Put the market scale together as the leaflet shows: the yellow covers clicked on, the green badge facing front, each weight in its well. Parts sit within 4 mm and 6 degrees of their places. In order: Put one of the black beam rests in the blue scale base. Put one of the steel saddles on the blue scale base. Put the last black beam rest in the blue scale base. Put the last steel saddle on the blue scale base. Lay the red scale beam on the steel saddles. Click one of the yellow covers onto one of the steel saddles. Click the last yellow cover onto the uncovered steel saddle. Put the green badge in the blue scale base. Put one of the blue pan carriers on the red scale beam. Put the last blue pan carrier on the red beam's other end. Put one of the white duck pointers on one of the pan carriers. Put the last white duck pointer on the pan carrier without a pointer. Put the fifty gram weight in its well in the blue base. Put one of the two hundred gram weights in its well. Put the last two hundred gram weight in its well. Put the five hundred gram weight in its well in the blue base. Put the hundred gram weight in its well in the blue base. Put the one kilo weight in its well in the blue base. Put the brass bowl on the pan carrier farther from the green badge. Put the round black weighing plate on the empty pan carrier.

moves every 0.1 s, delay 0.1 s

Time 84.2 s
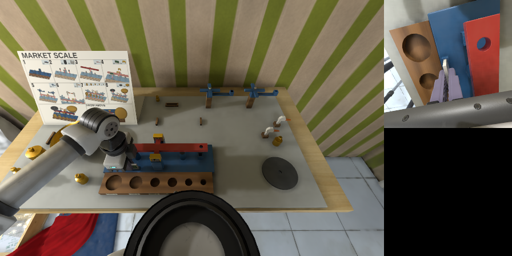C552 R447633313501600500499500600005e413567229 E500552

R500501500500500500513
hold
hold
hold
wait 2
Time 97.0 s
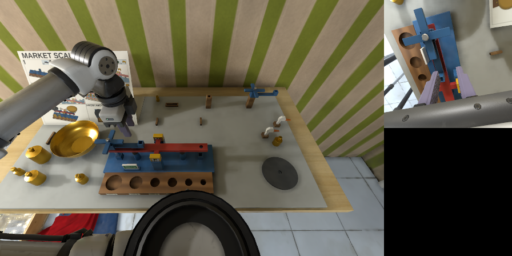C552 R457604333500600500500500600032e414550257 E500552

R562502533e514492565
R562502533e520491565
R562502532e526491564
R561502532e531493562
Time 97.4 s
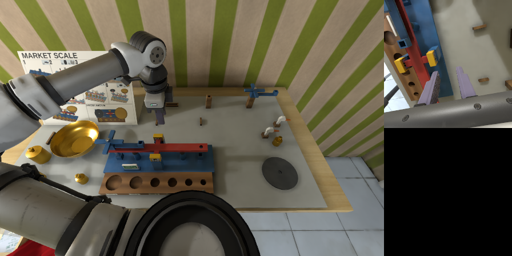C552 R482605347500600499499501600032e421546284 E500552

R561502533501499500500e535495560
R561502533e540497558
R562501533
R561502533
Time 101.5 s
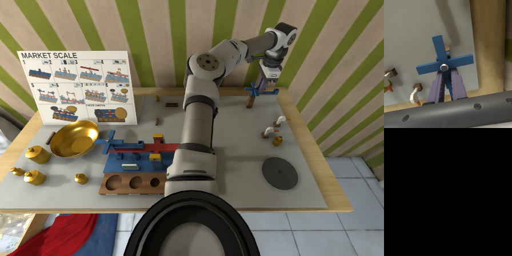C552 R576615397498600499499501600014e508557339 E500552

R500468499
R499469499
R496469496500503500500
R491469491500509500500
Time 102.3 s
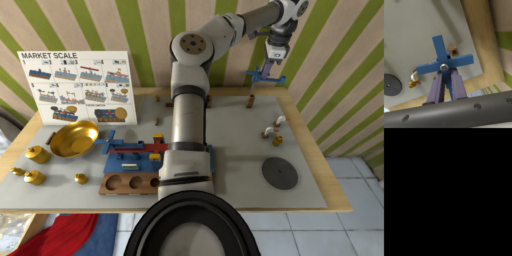C552 R565595385498600501537500593014e490545335 E500552

R462495463499547500500
R465497465499547500500e451505489
R467498467499548500500
R468498468499548500500
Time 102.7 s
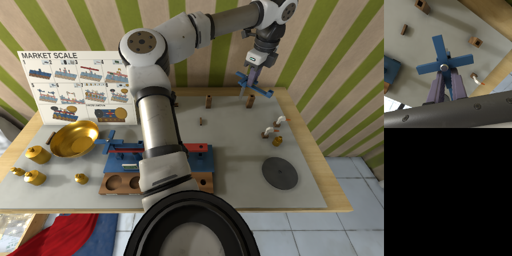C552 R552594373499600501581500558014e470546330 E500552

R468498470500547500500
R469498470500547500500
R469498470499547501500
R470498470499548501500
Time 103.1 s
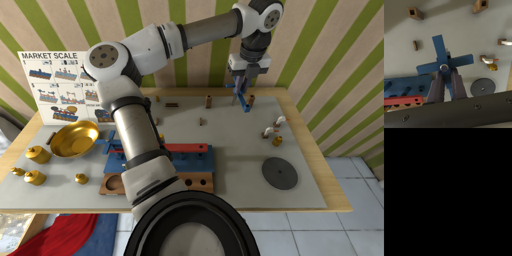C552 R540593361500600501600500497014e455549324 E500552

R469498470499548500500e467503478
R468498469500547500500e466505476
R466497467500547500500e465498470
R465498465499547500500e465499467
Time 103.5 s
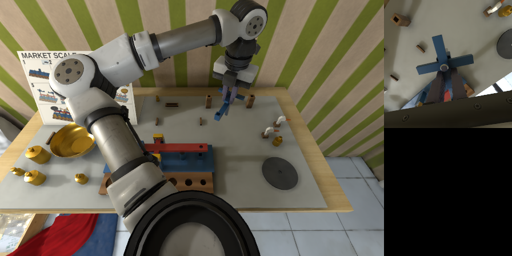C552 R527592348500600501577500436014e442551315 E500552

R462497462499547501500e463494459
R459497460500546500500e463497453
R459498461500539500500e464500450
R463500464499529500500e470501452
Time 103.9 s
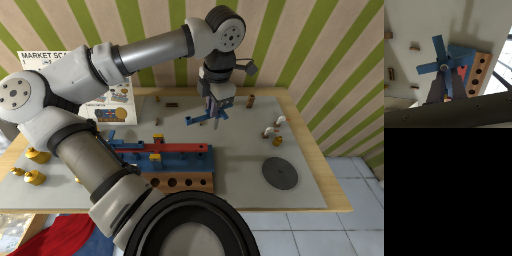C552 R511591333501600501524501403014e427550297 E500552

R475505475499518501500e480497463
R486509486499509500500e489498477
R495508495e495501490
R499504499500501500500
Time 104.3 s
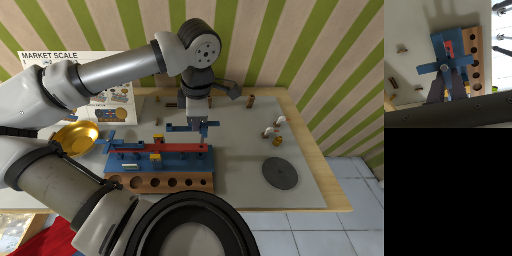C552 R502594324500600500501500400014e421550286 E500552

R500500500
hold
R500498500500500499500
hold
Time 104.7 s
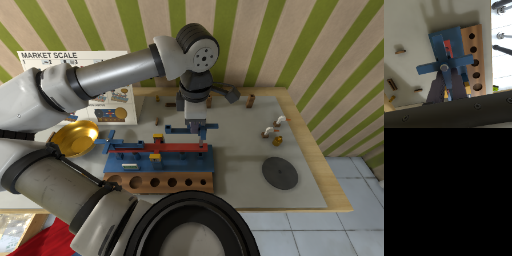C552 R502594324500600500501500400014e421550286 E500552

hold
R500502499
R500505499
R500506499
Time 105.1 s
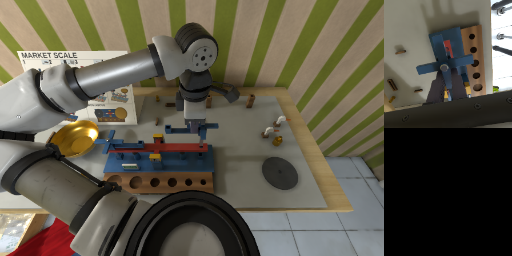C552 R502595324501600500501500400014e421551286 E500552

R500504500
R500503500
R500503500
R500504500
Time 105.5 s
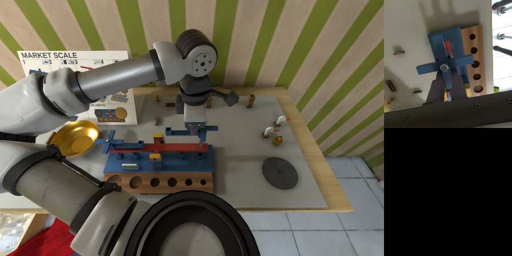C552 R502597324501600500501500400014e421551286 E500552

R500505500
hold
hold
R500499500
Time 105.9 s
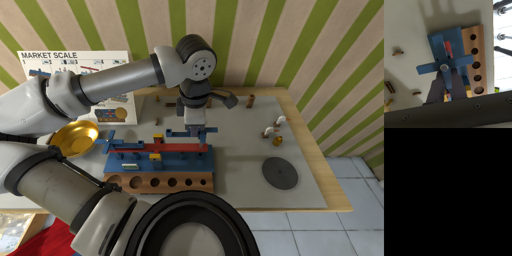C552 R502599324501600500501500400014e421552286 E500552

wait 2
R500505500
R500512500
R500517500
R500517500
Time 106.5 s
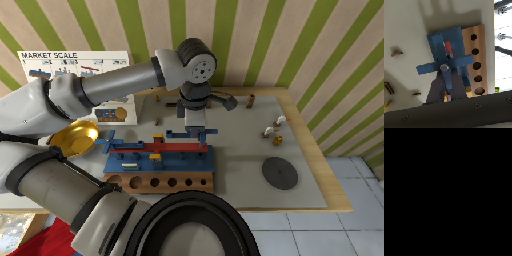C552 R502602324501600500501500400014e420554287 E500552

R500516499
R500513499
R500510500
R500507500
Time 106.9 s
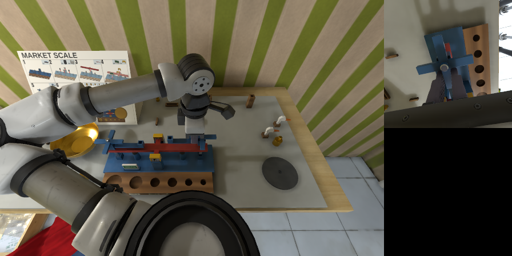C552 R503608324501600500501500400014e420557287 E500552

R500505500
R500505500
R500507500
R500509500
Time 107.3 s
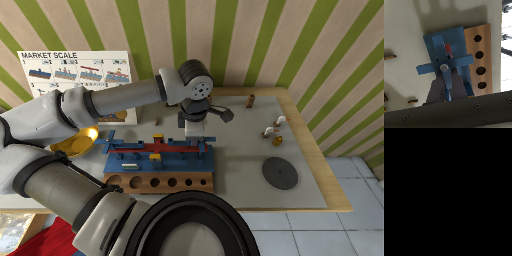C552 R503611324501600500501500400014e420558287 E500552

R500506500
hold
hold
R500501500500500500512
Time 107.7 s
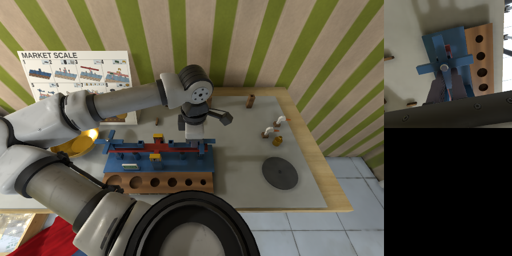C552 R503613324501600500501500400014e419559287 E500552

hold
hold
hold
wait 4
R500489500
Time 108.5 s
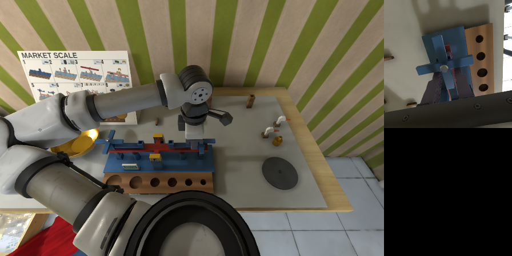C552 R503614324501600500501500400026e419559287 E500552

R500478500500500500503
R503471501
R509471503
R524477509500500501500
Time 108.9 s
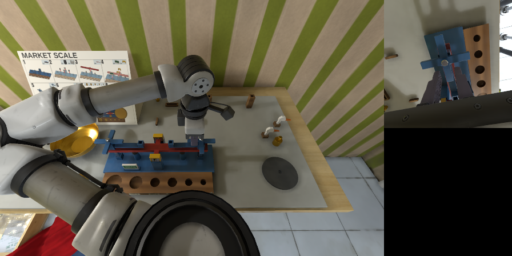C552 R503605325501600500501500400028e421554288 E500552

R539486514
R553499519
R561508522499499501500
R564516523
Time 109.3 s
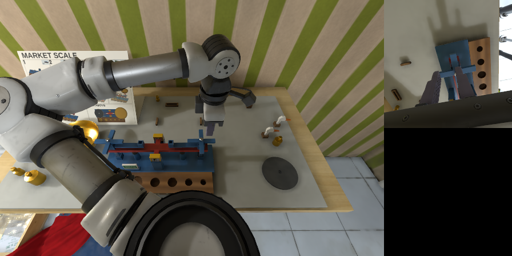C552 R520601330499600500501500400029e436546307 E500552

R564519523500500501500
R563522523500500501500
R563522523
R564523523500499501500
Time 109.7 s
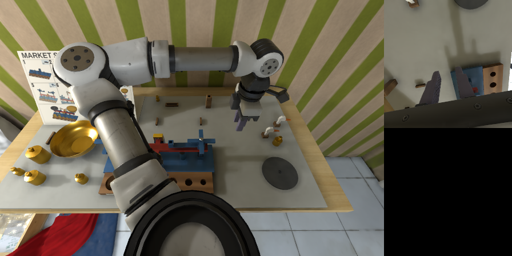C552 R545609339497600498502498400029e461546326 E500552

R563523522
R560523521500500501500
R554522520
R541519516501500500500
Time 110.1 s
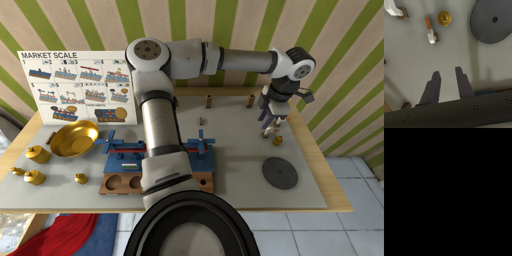C552 R572619349494600497502498400029e486551336 E500552

R527517511
R512510505
R504504502
hold
